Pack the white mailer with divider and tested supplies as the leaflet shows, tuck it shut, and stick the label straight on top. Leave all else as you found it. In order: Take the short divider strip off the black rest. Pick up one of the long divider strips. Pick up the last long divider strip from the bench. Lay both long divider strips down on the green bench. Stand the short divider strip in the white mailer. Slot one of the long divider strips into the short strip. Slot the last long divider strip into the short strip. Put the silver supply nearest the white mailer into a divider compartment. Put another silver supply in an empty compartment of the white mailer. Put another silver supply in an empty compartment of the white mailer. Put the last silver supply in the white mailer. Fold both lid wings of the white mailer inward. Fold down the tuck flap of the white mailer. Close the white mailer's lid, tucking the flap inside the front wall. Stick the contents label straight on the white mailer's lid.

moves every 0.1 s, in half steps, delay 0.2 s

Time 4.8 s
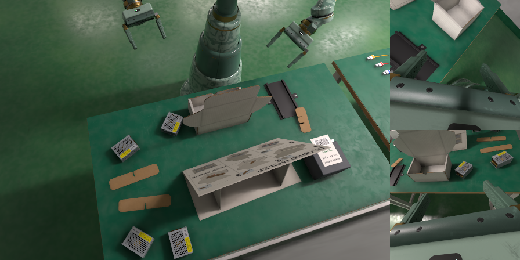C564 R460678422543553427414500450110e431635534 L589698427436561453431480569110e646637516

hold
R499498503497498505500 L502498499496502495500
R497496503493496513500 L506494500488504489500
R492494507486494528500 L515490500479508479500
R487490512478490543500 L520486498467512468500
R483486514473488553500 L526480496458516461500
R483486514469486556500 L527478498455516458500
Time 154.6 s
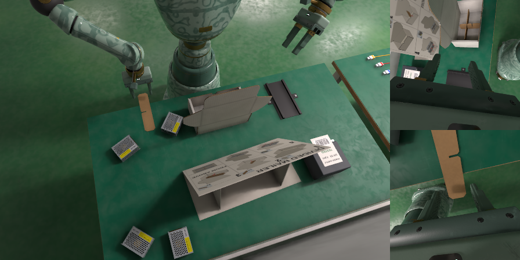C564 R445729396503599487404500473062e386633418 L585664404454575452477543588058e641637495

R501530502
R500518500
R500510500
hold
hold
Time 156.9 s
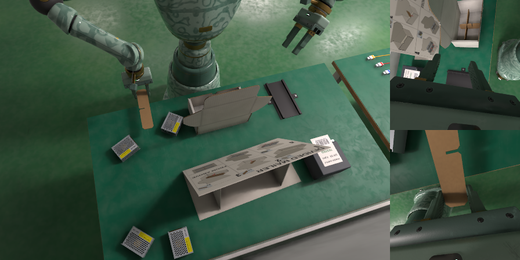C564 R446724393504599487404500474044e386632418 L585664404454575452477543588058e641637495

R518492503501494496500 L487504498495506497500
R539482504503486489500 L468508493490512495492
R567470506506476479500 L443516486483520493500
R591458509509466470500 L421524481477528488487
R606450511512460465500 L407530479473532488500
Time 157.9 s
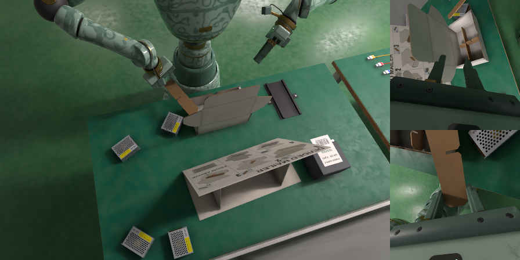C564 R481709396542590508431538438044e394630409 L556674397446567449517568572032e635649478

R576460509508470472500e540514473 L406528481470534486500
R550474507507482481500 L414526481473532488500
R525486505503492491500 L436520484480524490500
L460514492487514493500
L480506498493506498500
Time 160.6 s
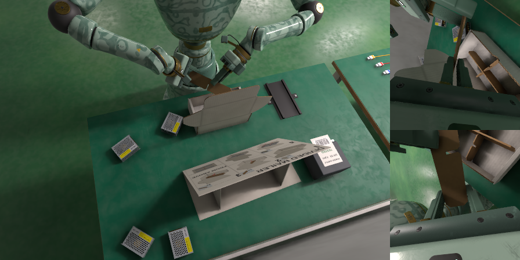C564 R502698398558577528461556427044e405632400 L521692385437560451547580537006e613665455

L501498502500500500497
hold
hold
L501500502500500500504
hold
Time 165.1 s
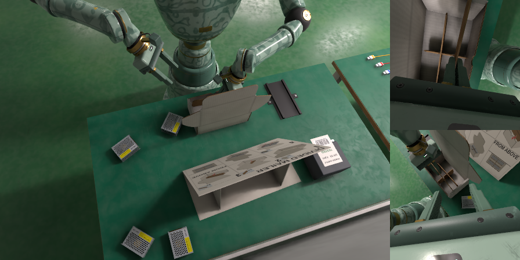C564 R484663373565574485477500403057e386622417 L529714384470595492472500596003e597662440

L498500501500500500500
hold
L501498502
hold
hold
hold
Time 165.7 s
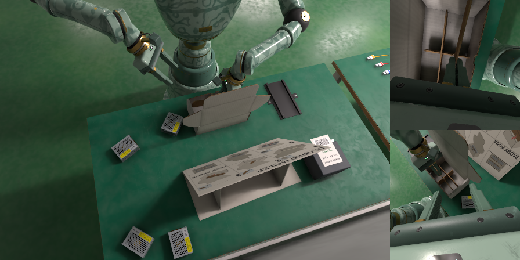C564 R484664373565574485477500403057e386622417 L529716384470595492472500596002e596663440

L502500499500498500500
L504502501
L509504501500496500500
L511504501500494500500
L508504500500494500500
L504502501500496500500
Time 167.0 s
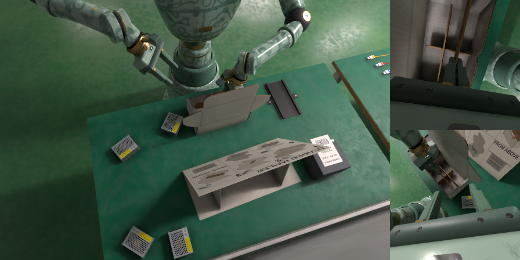C564 R484664373565574485477500403057e386622417 L532717384471595490468500595002e598664442

L499508503e495512506
L501510502
L500510500
L500510500
L501510502
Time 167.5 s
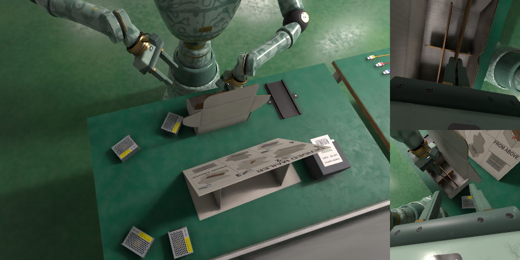C564 R484664373565574485477500403057e386622417 L532720384471595490468500595002e597666442

L501510502
L500510500
L500510500
L500512500
L500512500
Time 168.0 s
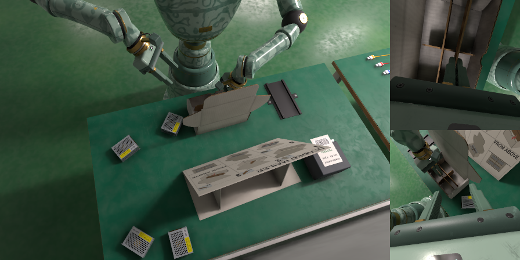C564 R484664373565574485477500403057e386622417 L532723384471595490468500595002e596667443

L501510502
L501510502
L500512500
L500510500
L500510500
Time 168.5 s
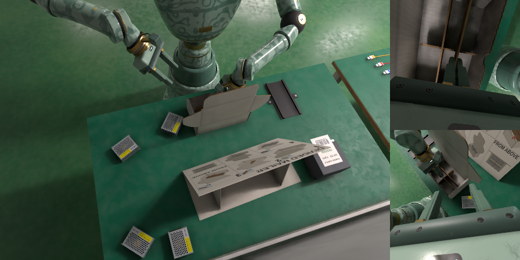C564 R484664373565574485477500403057e386622417 L532726384471595490468500595002e595668443

L500516500
L500500500
hold
hold
hold
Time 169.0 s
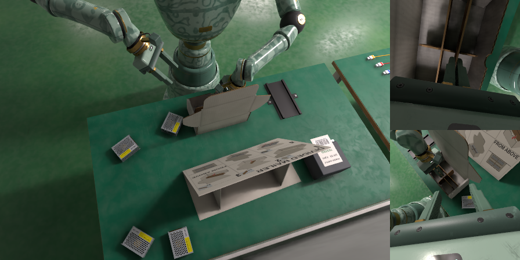C564 R484664373565574485477500403057e386622417 L532726384471595490468500595002e595669444

hold
hold
hold
L499504503
L499508503498498501500
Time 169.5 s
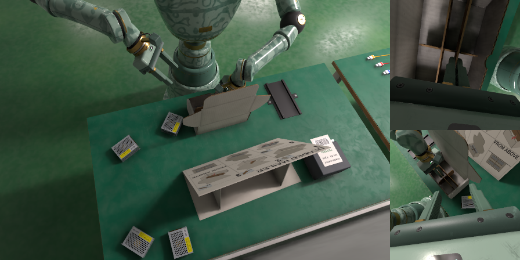C564 R484664373565574485477500403057e386622417 L532726384471595490468500595002e595669443

L500512500
L500516500
L500498500
hold
hold
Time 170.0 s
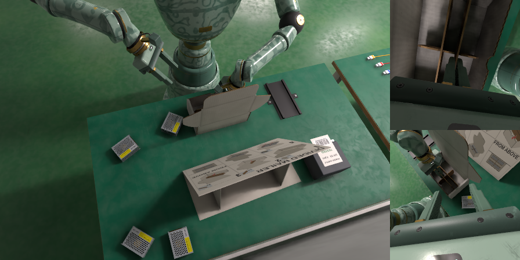C564 R484664373565574485477500403057e386622417 L531728384471595490467500594003e595669444

L501500502
hold
hold
hold
L502502499
L501506497
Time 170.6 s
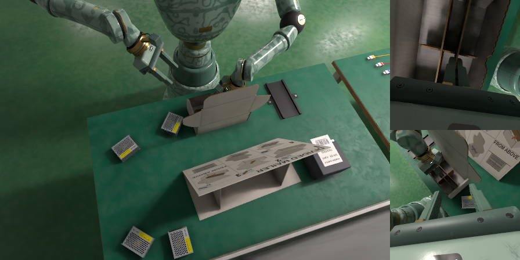C564 R484664373565574485477500403057e386622417 L532727384471595489467500594002e595669444

L501508497
L502508499
L500506500
L500508500
L500506500
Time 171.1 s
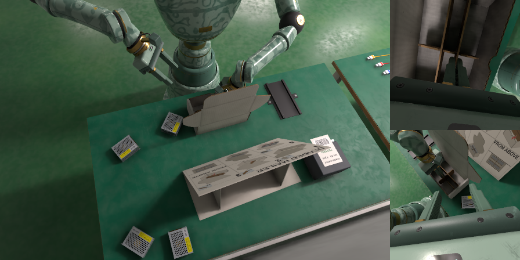C564 R484663373565574485477500403057e386622417 L532728383471595489467500594002e595669444

hold
L501506502
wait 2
R496516499499502498500 L502506499
R489536497498502494513 L503506497
R478564496497504490500 L503506495
R471590494496506489510 L504506492
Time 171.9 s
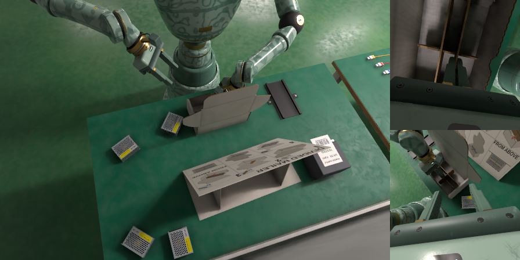C564 R483665373565574484477500403057e386623418 L532729383471595489467500594002e594669444

R467606496496508487500
R467602494498508486500 L503506497499500498510
R478564496 L503506497499500498508
R491522499499502498500 L502504499
hold
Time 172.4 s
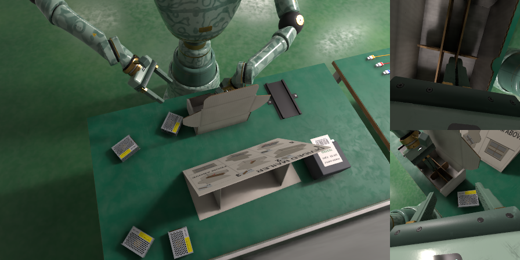C564 R475690372572565478471500404080e381630424 L532729382471595490467500594012e594669443

R498506501497500499511 L501496502
R487546500498502494500 L500490500
R474586498498506488514 L499480503
R469598495498508486500 L499462504
R469594495496508489500e506552506 L500448508
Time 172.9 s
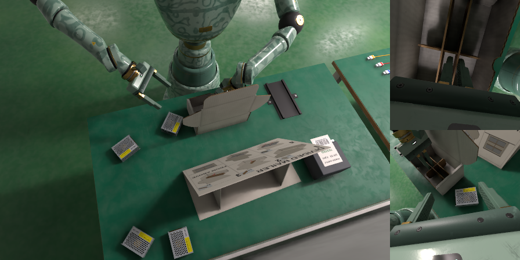C564 R474695372574563477470500405091e381631425 L532729382471595490467500594010e594669443

R474576498495508491500e506550511 L511438515499496503500
R481552500496506493500 L526432523495492506500
R488528502 L546436534495488510500
R496510501499502498500 L566446542492482513500
L578452547490480516500
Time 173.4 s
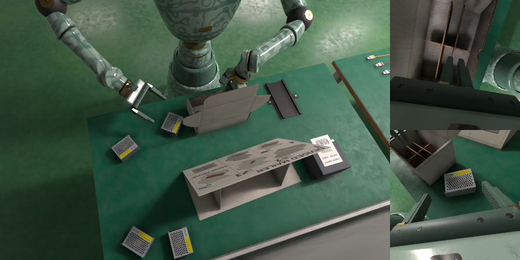C564 R466717371578555470464500407104e383643427 L535714385469594487464501593010e602664444

R501500502500500500500 L582454548490478516500e578502595
L584454547491478518500e570498602
L584454547491478518500
L584454547491478518500
L582454548490478516500
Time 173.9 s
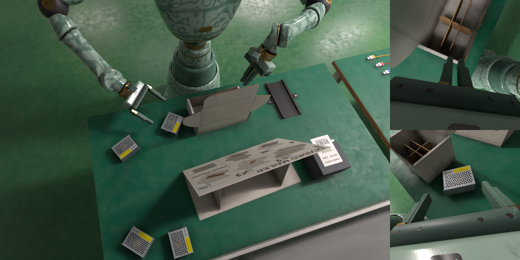C564 R466718371578554469464500407104e383645428 L555701397460587472447503585010e623663466

L581456546490480516500
L577458545490480516500
L561466535493484513500
L543476522494490508500
L523488512497494505500
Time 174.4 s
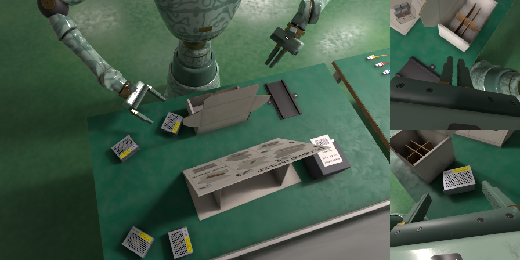C564 R466718371578554469464500407104e383645428 L579687410455577454429501571010e638650500

L508496504
R500498500
L500500500
hold
R504506499
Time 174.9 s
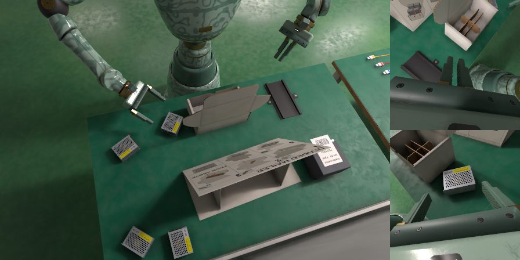C564 R466718371578554469464500407104e383645428 L583685412455574451427500568010e639646504

R507516496
R512532490
R519544486
R523546486
R526538488
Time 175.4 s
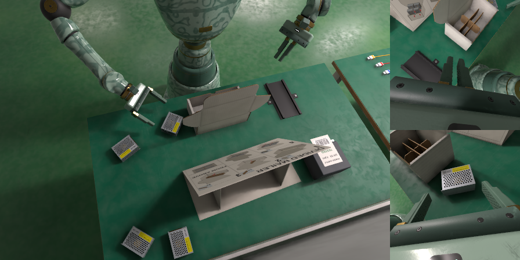C564 R467722369578554470464500407104e385648426 L583685412455575451427500568010e639646504

R522528491500500500500
R517518495
R510508497
hold
hold
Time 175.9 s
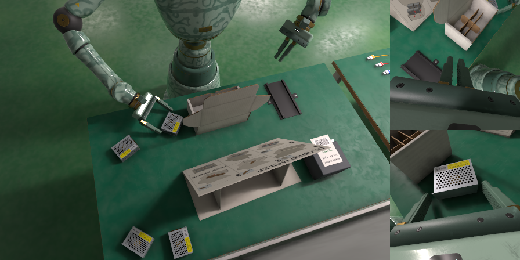C564 R473731366579554470464500407104e391657423 L583685412455575451427500568010e639646504

R498498501500500500466
hold
hold
hold
hold
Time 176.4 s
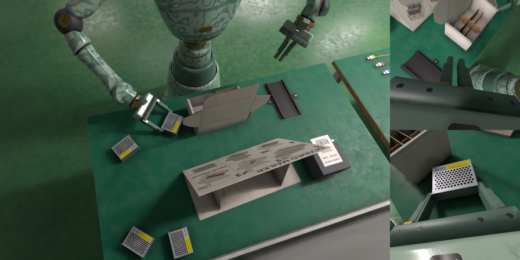C564 R473732366578554470464500407085e391657423 L583685412455575451427500568010e639646504

hold
R496488501
R493472504
R483452507497496503500
R476436512494490506500
R483428512485480513500
R495430510478470522500
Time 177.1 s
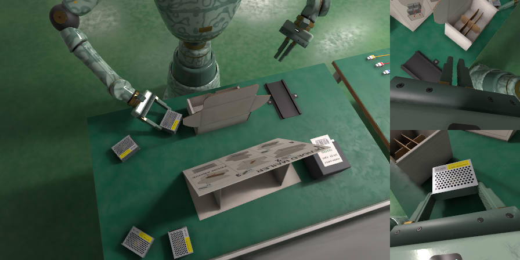C564 R472726367578555470465499406086e388652423 L583685412455575451427500568010e639646504

R505432509471462528500
R511432507468458533500
R513432507465456536500
R512434505465456536500
R514438504465456534500
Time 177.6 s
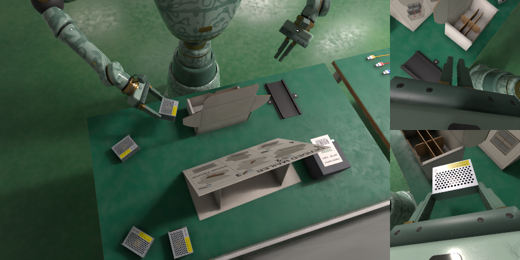C564 R470708370572566479495474403086e384634421 L583685412455575451427500568010e639646504

R518442505465456534500
R532456507465456534500e525472467
R545472509465456534500
R554488512465456534500
R562498516465456534500
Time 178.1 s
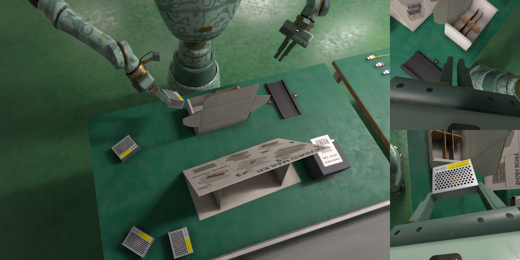C564 R476693371555581482545452424086e387626416 L583685412455575451427500568010e639646504

R566500515465456534500
R566498515467456534500
R566498515467456534500
R566498515465456534500
R564502516465458534500e616464457
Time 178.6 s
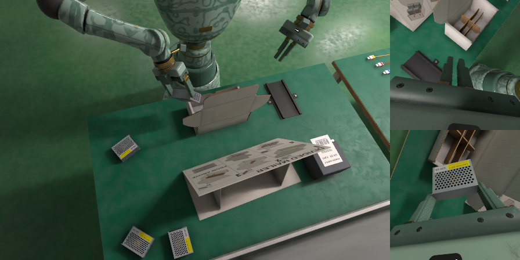C564 R492692374535590473584457467086e405620399 L583685412455575451427500568010e639646504

R562506516467458534500e618464467
R557516514468458531500e617472478
R550524512471460528500
R536520508478470522500
R521514506486482515500
